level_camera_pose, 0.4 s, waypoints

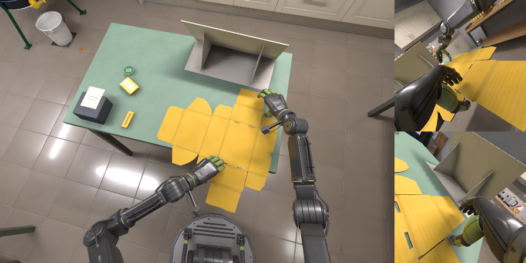R 259 878 434, -11 93 36, -28 -37 89, 73, tips 14 4 124, 21 92 125, 4 91 125, -12 92 122, -28 93 108. L 35 893 141, 30 93 21, -76 37 -53, 56, tips 16 -11 124, 21 -82 125, 4 -83 125, -13 -83 122, -27 -84 109. Base. Camera 909, -4 94 34, 100 4 0
R565720358489593536472463589073t500500500i500500500m500500500r500500500l500500500 L509723285530593521424537447056t500500500i500500500m500500500r500500500l500500500 B500500500

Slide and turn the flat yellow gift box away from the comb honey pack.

R568720349487593536469462587075t502498501m500499500 L506723286531593521423537448056
